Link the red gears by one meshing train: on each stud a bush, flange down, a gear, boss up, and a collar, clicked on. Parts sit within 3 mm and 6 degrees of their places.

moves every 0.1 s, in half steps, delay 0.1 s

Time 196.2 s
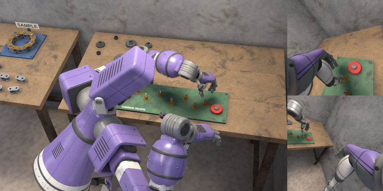C548 R528773430500600500588500547096t515488623i521606624m504606625r487607622e483776370 L550824540500600500417500444036t515479624i524428625m506428625r490459565e474797574

hold
L500500500
Lt500503501i499495502m500504498
Lt500513502i497484503m499517487
Lt500525501i495474501m499524471
Lt500528498i494474497m500523456
Lt500521497i494483496m501513467
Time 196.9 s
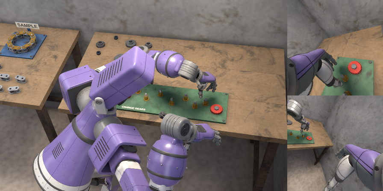C548 R528773430500600500588500547096t515488623i521606624m504606625r487607622e483776370 L550825540500600500417500444048t515491626i521412628m505445611r490460566e474797574

Lm501504483
Lm500501494
Lm500499495
hold
L496500503t500493501i500503501
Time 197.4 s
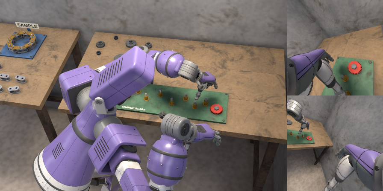C548 R528773430500600500588500547096t515488623i521606624m504606625r487607622e483776370 L550825540500600500417500444071t515512623i515395624m506457576r490460566e474797574

L481500518500504500500t500487501i500508501
L460502536500510500500t500485500i500511501
L436504557500516500500t500488495i500512499e436510569
L420504568500520500500t500489489i500513492e414510582
L415504576498520500500t501488484i500514485e401510580
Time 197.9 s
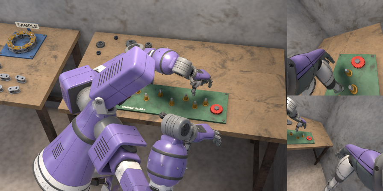C548 R528773430500600500588500547096t515488623i521606624m504606625r487607622e484776370 L543825546500600501413500450050t515496623i515407625m506456574r490460566e467798582

L411506576498522502500t501490487i501511484
L411504578500522502500t500495492i500504491
L415504576500522502500t500497497i500503496
L415504576500522500500
L412504574500522500500t500495499i501506498m500500498r500500498
